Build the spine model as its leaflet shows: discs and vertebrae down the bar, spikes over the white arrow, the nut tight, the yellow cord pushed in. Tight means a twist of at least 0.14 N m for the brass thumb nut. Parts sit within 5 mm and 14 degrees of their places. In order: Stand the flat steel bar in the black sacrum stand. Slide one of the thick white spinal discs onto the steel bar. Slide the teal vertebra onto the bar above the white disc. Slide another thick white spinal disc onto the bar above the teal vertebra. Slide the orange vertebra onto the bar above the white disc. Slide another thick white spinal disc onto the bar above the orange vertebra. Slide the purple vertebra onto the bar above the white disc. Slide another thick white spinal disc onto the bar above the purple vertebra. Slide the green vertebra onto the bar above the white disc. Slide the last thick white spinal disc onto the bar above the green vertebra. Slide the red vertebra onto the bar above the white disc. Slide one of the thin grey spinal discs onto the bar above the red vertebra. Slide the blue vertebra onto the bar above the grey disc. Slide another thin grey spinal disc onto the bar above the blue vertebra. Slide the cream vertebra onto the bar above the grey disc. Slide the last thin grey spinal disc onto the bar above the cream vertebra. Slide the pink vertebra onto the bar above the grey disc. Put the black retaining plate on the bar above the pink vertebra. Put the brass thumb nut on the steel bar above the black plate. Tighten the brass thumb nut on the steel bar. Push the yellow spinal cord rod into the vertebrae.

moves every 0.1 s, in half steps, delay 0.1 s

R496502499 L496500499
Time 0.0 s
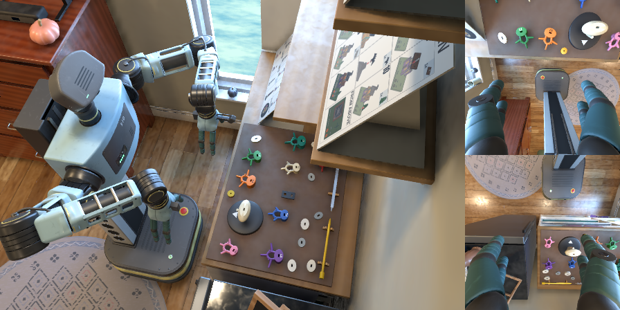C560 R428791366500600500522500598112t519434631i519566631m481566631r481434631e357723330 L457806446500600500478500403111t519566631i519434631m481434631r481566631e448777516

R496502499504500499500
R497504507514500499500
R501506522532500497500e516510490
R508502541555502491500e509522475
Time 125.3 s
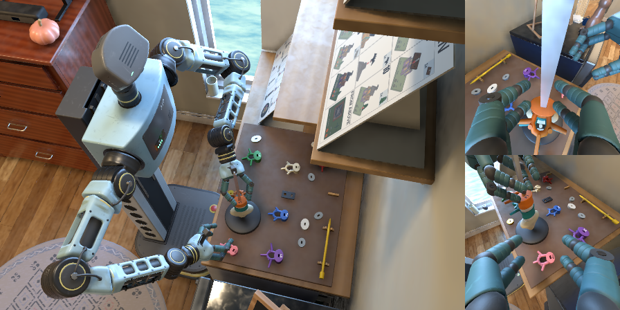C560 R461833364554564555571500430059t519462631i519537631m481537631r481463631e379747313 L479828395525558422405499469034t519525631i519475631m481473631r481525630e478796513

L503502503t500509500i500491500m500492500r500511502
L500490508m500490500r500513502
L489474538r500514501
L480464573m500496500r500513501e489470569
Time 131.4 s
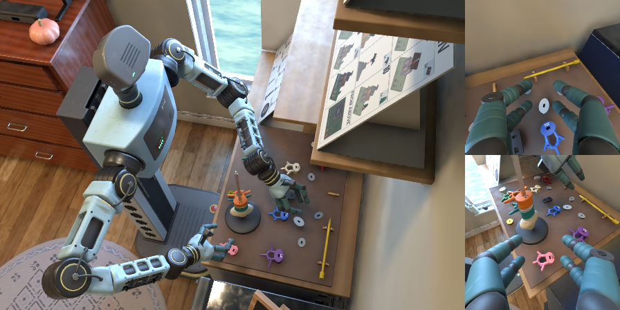C560 R461833364554564555571501430059t519462631i519537631m481537631r481463631e379747313 L525835394559565453438500422030t519523631i519477631m481476632r481524631e475803497

L424392557500534500500e516464585
L423392555500534500500e514458579
L422390551501536502500
L423388547501540502500
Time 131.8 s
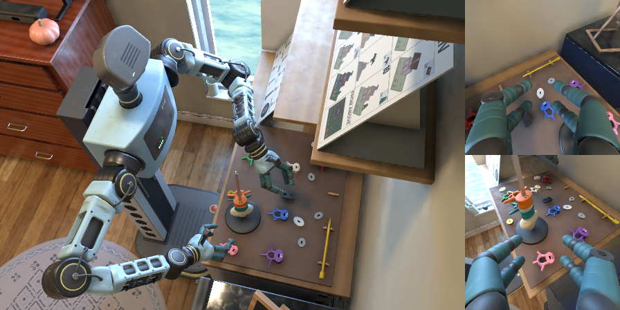C560 R461833364554564555571501430059t519462631i519537631m481537631r481463631e379747313 L512816404549565442423501436030t519523631i519477631m481476632r481524631e478797512

L423388539501546502500
L423386530500550500500
L422386518500556500500
L421386506500560500500e528440505
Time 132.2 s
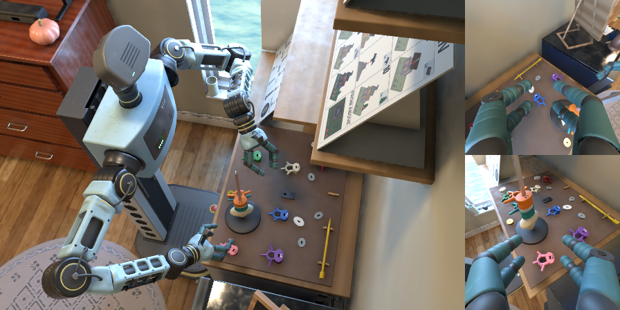C560 R461833364554564555571501430059t519462631i519537631m481537631r481463631e379747313 L498796410531565431409501459030t519523631i519477631m481476632r481524631e481787519

L424390495501562502500
L433400489501562502500
L445416486501554502500
L458436488498542501500
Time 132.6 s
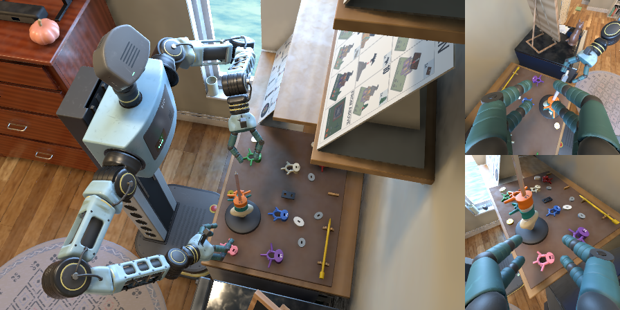C560 R461833364554564555571500430059t519462631i519537631m481537631r481463631e379747313 L485777409505566425400501494030t519523631i519477631m481476632r481524631e486779515

L471460493498526501500
L485480498498514501500
hold
hold
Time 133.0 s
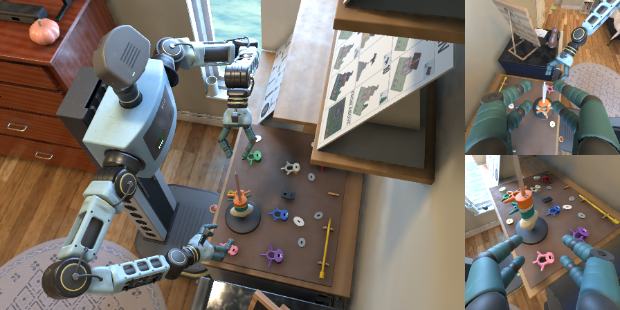C560 R461833364554564555571501430059t519462631i519537631m481537631r481463631e379747313 L480771407493565425400501510030t519523631i519477631m481476632r481524631e488777512

L499498502500500500500
hold
hold
L500516516t500512500i500488500m500489500r500512500
L503538534500498500500
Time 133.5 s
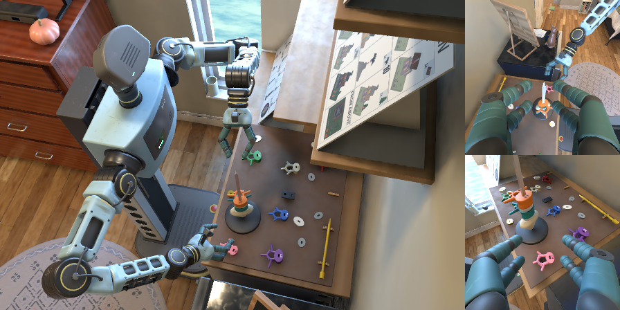C560 R461833363554564555571501430059t519462631i519537631m481537631r481463631e379747313 L481771408493565425400500510034t519525631i519475631m481475632r481525631e488777513

L509566558
L512586577502496499500
L515600589502496499500
L514608593502496499500
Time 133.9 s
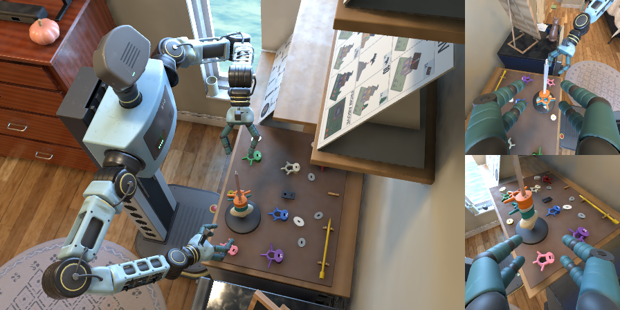C560 R461833364554564555571501430059t519462631i519537631m481537631r481463631e379747313 L483785420495566425400501508053t519535631i519465631m481465632r481535631e477783529

L515610595502496499500
L515610595504496501500
L514610593504494501500
L516610593504492501500
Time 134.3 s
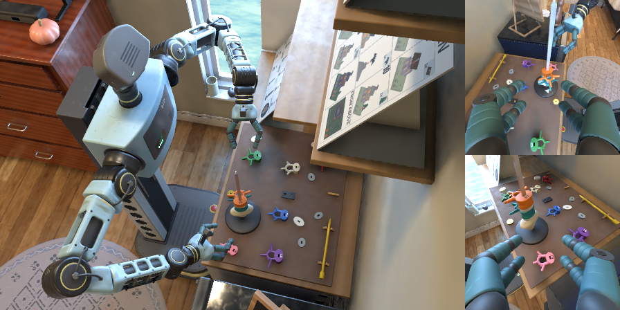C560 R461833364554564555571500430059t519462631i519537631m481537631r481463631e379747313 L486805436496566425400500505054t519535631i519465631m481465632r481535631e460778548

L516610593506486500500
L516610595510480499500
L516610593513476501500
L516610593513476501500
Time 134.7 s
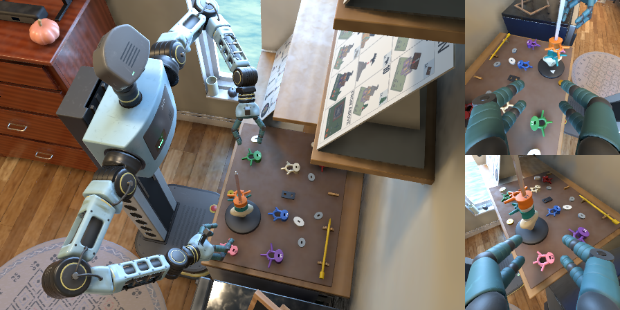C560 R461833364554564555571500430059t519462631i519537631m481537631r481463631e379747313 L489825453504569428400500494054t519535631i519465631m481465632r481535631e450766556

L516608593511476501500
L516608593511474501500
L515604589511476501500
L513594581510478499500
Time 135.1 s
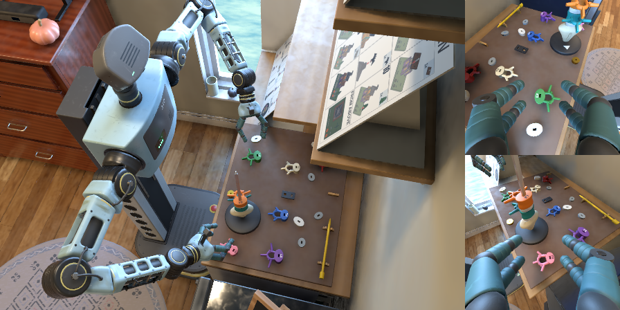C560 R461833364554564555571500430059t519462631i519537631m481537631r481463631e379747313 L493845469514573434402499479054t519535631i519465631m481465632r481535631e448763558

L511574565510482499500
L506554548508486500500
L503530528
hold
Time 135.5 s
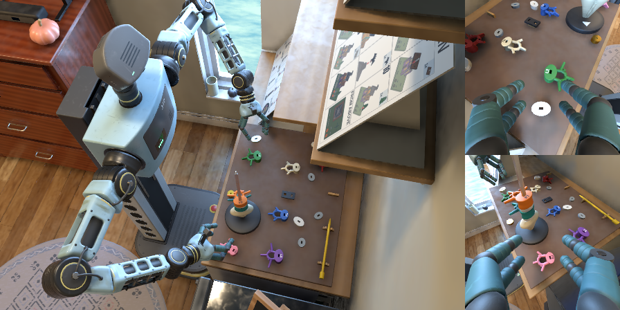C560 R461833364554564555571500430059t519462631i519537631m481537631r481463631e379747313 L494856478519576438404500471054t519535631i519465631m481465632r481535631e447764558

hold
hold
hold
hold
